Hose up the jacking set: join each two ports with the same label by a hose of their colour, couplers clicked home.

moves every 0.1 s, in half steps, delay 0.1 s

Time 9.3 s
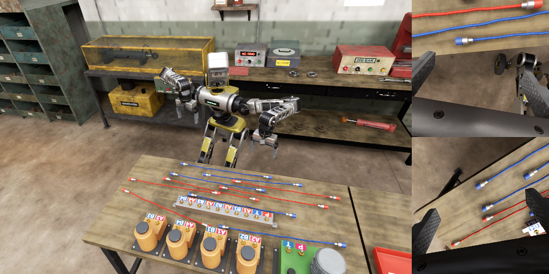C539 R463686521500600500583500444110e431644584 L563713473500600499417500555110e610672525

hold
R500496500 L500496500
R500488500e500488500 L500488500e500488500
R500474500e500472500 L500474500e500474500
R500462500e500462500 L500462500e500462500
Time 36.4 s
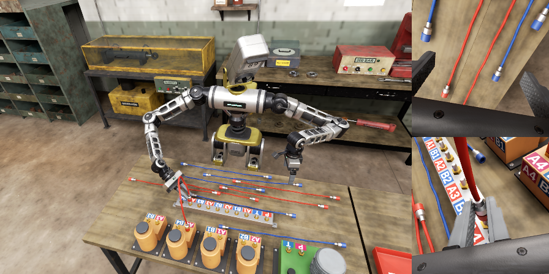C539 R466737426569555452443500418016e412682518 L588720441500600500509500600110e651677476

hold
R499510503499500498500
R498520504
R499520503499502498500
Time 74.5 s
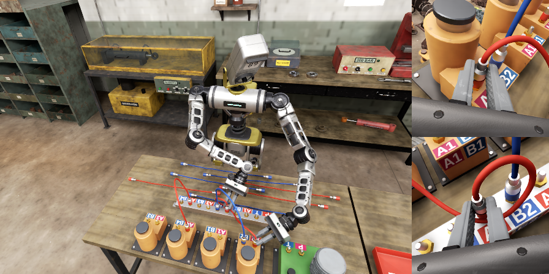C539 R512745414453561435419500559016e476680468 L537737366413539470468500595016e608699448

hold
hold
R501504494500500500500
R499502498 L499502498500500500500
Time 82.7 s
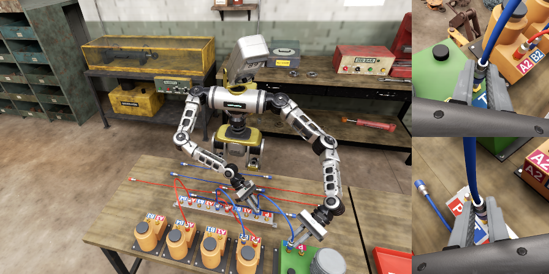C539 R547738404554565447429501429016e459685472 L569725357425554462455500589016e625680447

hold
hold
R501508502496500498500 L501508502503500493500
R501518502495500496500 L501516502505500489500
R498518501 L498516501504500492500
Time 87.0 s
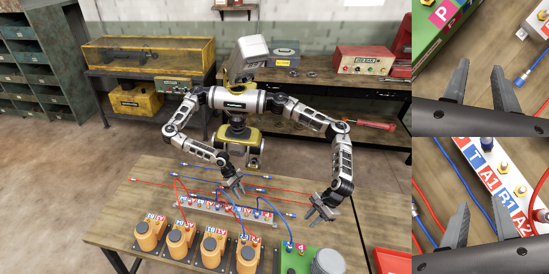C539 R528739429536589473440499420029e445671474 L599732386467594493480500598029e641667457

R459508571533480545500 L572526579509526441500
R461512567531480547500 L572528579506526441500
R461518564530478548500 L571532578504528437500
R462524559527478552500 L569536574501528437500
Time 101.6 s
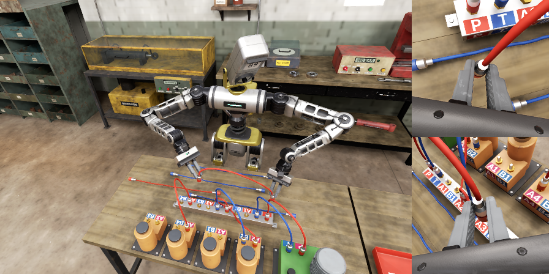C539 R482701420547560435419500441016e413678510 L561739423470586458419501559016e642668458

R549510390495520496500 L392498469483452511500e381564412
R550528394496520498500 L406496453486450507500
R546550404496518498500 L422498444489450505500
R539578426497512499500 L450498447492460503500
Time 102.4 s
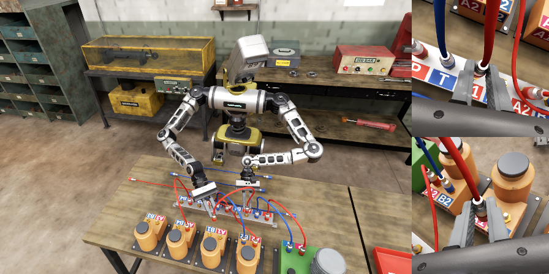C539 R498725383536555424410500457016e441692485 L534738407494577436400500509016e608682440

R525526459 L502500499
R515506476
hold
hold
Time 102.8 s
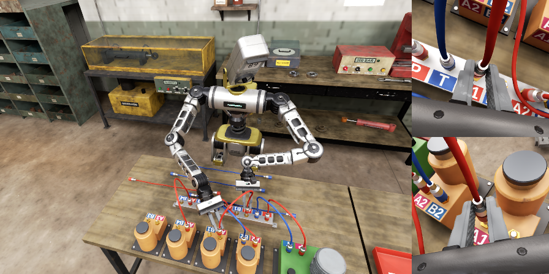C539 R502730376536555424409500458016e448692480 L535738407494577436400500509016e609682440

hold
hold
hold
hold
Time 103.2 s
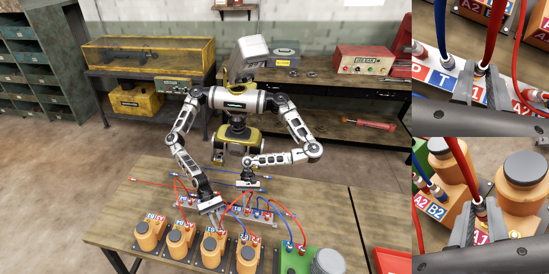C539 R502730376536555424409500458016e448692480 L535738407494577436400500509016e609682440

R502502499
hold
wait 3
R499508503497500499500 L498508501503500501500
R499516503494500499500 L498518501504500499500
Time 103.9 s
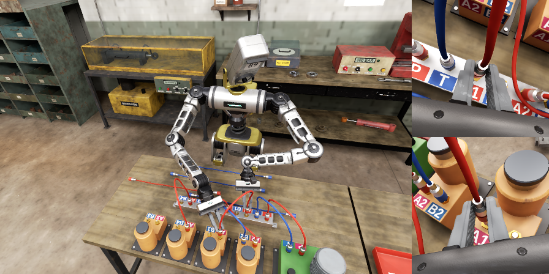C539 R502730376536555424409500458016e448692481 L535738407494577436400500509016e609682440

R499516503 L498518501504500499500
R500514500 L500514500
R500514500 L500514500
R500514500 L500514500
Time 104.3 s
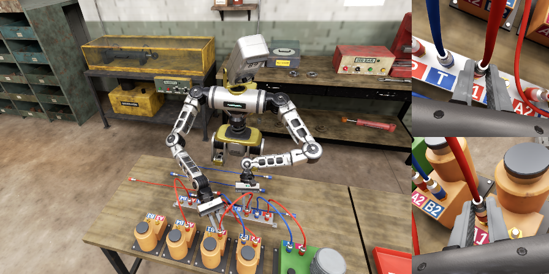C539 R502734376536553423409500458016e448694481 L534741407494578438400500509016e608684440

R500510500 L500510500
hold
hold
hold
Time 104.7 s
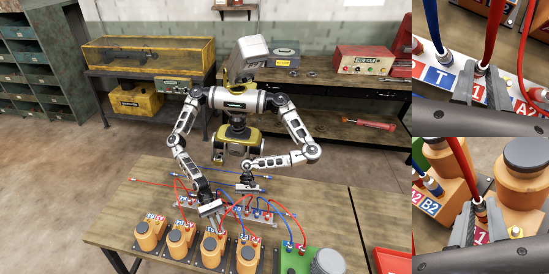C539 R502736376536553423409499458016e449695481 L534743407494579438400500509016e608685440

hold
hold
R500498500
hold
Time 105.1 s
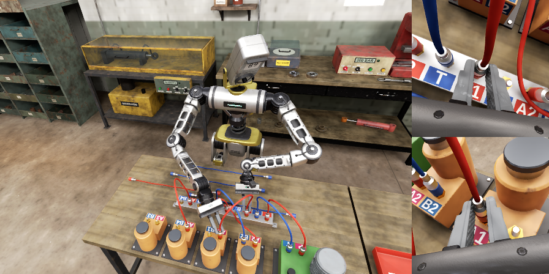C539 R502736376536553423409500458016e449695481 L534743407494579438400500509016e608685440

hold
hold
hold
R498518501503500501500 L501518502502500499500e497500499
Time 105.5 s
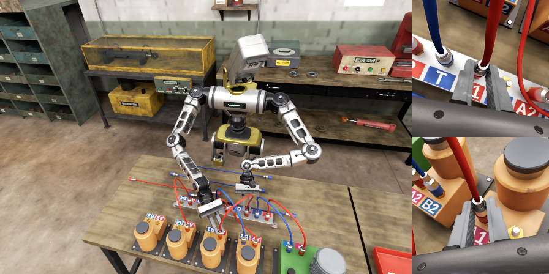C539 R502735376536553423409500458016e449695481 L534743407494579438400500509016e608685440

R499536503 L501538502504500499500
R499548506507500503500 L501550504509500499500
R499562506512500504500 L501562504513502498500
R499566506 L502566506
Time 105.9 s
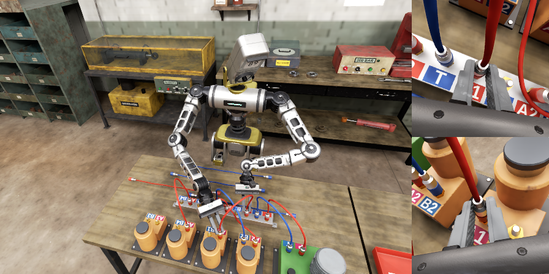C539 R502737376536551422409499458016e451695481 L534744407495577437400500508016e607685441

R499560506 L501560504
R499540503511500502500 L499536503511502498500
R500518500506500501500 L500512500506502498500
R501510502 L500506500504502499500
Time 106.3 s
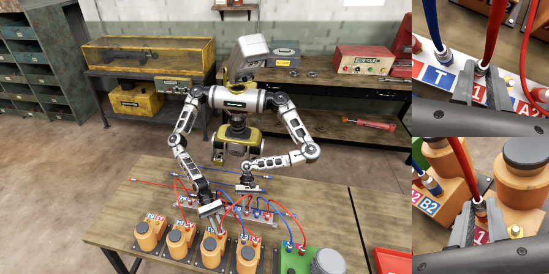C539 R502737376536551422409499458016e450696482 L534745407495578437400500509016e607686441

R500508500 L499502498
hold
R500506500
hold
R501506502503500501500
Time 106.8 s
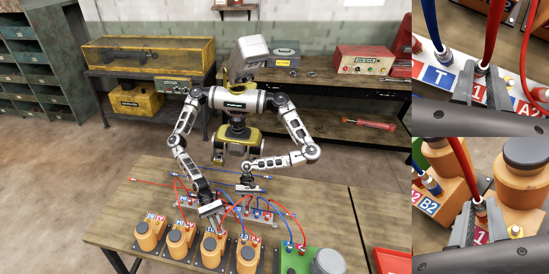C539 R502737376536552422409499458016e450696482 L534745407495578438400500509016e608686441

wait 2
R500504500503500501513 L500502500501500502513
R500500500 L500500500
R500498500
hold
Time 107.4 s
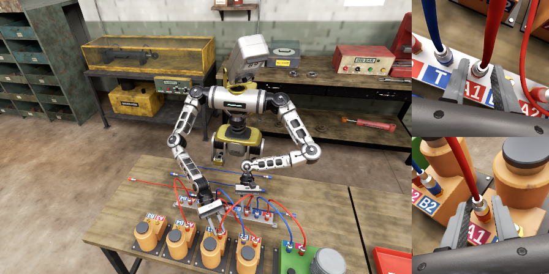C539 R502737376536553423409500458029e450696482 L534745407494578438400500509029e608686441

hold
hold
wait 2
R484490516503502501500
R463482527507504503500
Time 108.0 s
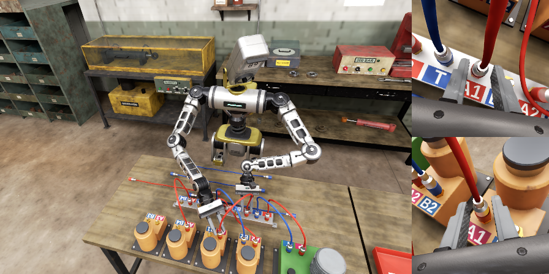C539 R501736376536553423409500458029e448695483 L534745407494578438400499509029e608685441

R434476506520508508500
R420464477531508513500
R446430476524498510500
R483400492513484506500
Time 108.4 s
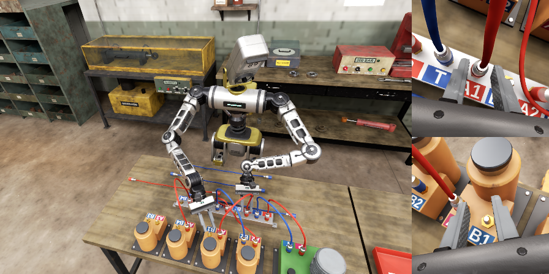C539 R487729376528567431407500462029e443685479 L534745407494578438400499509029e608685441

R494386506507472503500
R492384513505464504500
R485390517506460506500
R481398518508460504500
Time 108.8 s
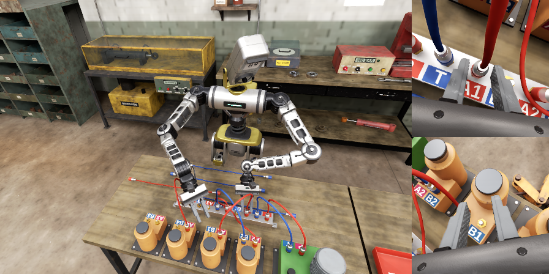C539 R486708377538571440416500446029e440675477 L534745407494578438400499509029e608685441

R482420517505468504500
R489446512504478502500
R494474506
R498492501500496500500
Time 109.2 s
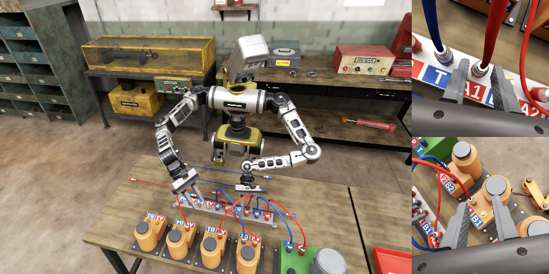C539 R482689381549574454432500427029e441664475 L534745407494578438400499509029e608685441

hold
hold
hold
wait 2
R499502498
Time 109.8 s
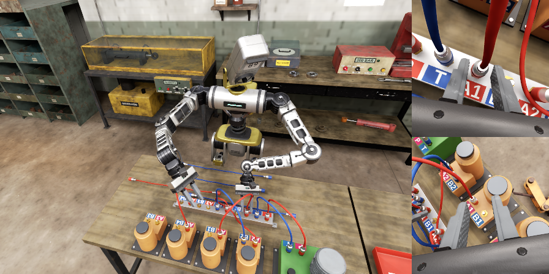C539 R482689381550574455432500426029e441664475 L534745407494578438400499509029e608685441

hold
hold
hold
R501512526504498507500 L508488519503504498500e511486498
R501522555511494512500 L519478535508512497500e530478502
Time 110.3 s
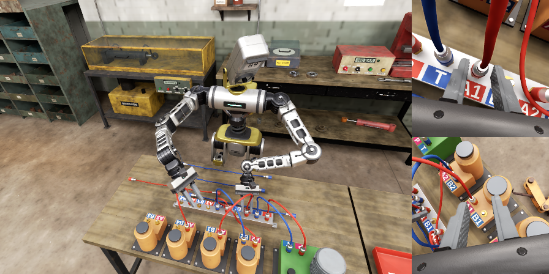C539 R482689381549574455433500426029e440664476 L534745408494579439400500509029e609684441

R500532579517490518500 L541474540518530495500e568458512
R501542595520486523500 L563476533529548493500
R500548604521486527500 L574484518535558488500
R498550605521486527500 L575492505535560484500
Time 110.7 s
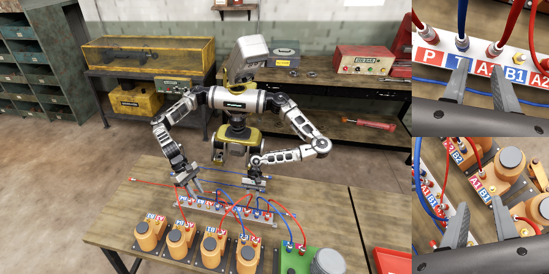C539 R482697399540586468439499421029e431666482 L545740415484588455406501535029e626673446

R496554602521484527500 L575496493533560481500
R494558598522484529500 L576500488530562477500
R491564595523484530500 L575506486528562474500
R485570589521484532500 L572508488526562471500
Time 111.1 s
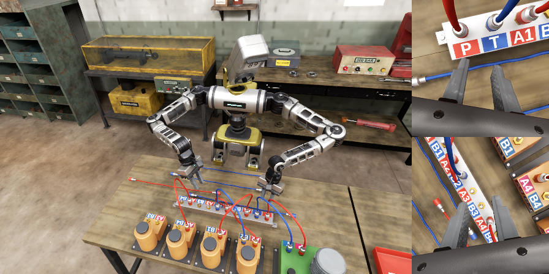C539 R480709421523596485448499415029e426667487 L562739414485598485432501573029e634666450

R479582572519484533500 L567512489521564467500
R471592553518482534500 L564516488517564464500
R466598539517482532500 L561524490512564461500e470496477
R465600531515484533500 L557528491508564461500e471496478
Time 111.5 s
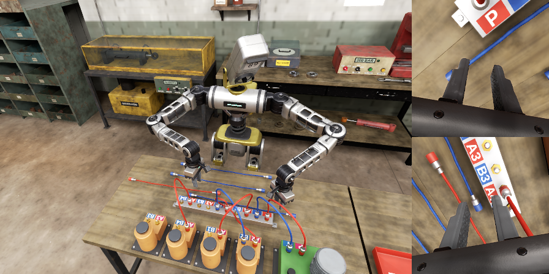C539 R475727435499600500460499409029e426671488 L576742411508600502472500596029e629665446

R469598533513484534500 L549530494502562463500
R476588536512484533500 L541532497498556465500
R485564532508488526500 L528528498497544471500
R491540523505492518500 L516520499497530481500
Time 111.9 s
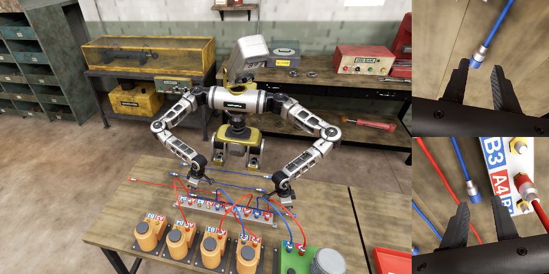C539 R469748443474596508471500404029e431678485 L586749410534594495516500599029e624666443

R496518512 L507512500497516492500
R501506504 L503504501499504498500
R501500502500500500500 L500500500
R500500500
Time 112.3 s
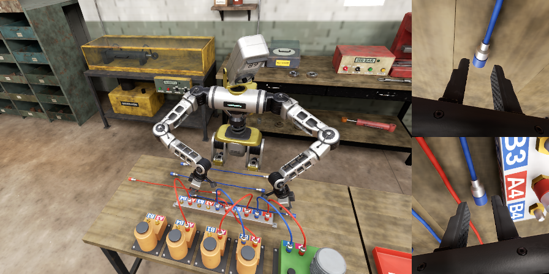C539 R468751445469595508473500404029e432679485 L588751410539591489526500596029e624667443

R500504500502500503500 L500504500500500500500
R502520499507500522500 L501520502499502498500
R503536501512500540500 L501538502499504496500
R503538501509500535500 L503540501
